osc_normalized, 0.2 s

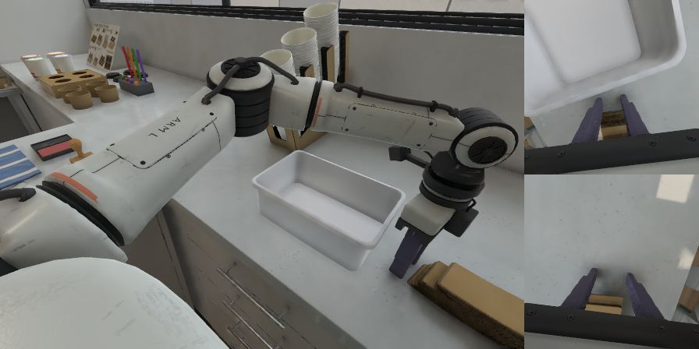R 510 -154 15, 0 0 -100, -100 -9 0, 59. L 514 70 12, 0 0 -100, 99 -14 0, 36. Base. Head 45 36. Camera 132 62 412, 57 57 -58, 71 -71 0

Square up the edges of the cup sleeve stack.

[0.000, 0.000, 0.000, 0.000, 0.000, 0.000, 0.56, 0.000, 0.000, 0.000, 0.000, 0.000, 0.000, 0.55, 0.000, 0.000, 0.000, 0.000, 0.000]
